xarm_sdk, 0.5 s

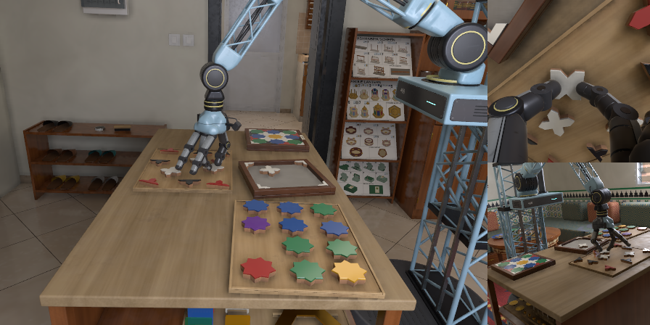R 783 22 41, -1 0 -100, 58 81 0, 21, tips 0 -23 176, 30 124 157, 0 21 179, -30 125 157. Base. Camera 680 1173 466, 0 -94 -34, -100 -2 4
arm.set_servo_cartesian([783.3, 22.2, 40.7, -179.9, -0.3, 144.4])
arm.set_gripper_position(115)
arm.move_thumb(0.0, -23.2, 175.7)
arm.move_index(30.3, 124.4, 156.6)
arm.move_middle(0.0, 20.7, 178.5)
arm.move_ring(-30.3, 124.8, 156.7)
base.move(0.0, 0.0, 0.0)

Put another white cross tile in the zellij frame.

arm.set_servo_cartesian([783.6, 21.7, 39.3, -180.1, -0.3, 144.4])
arm.set_gripper_position(20)
arm.move_thumb(0.0, -0.3, 165.8)
arm.move_index(30.3, 117.1, 162.9)
arm.move_middle(0.0, -15.4, 160.2)
arm.move_ring(-30.3, 116.7, 163.7)
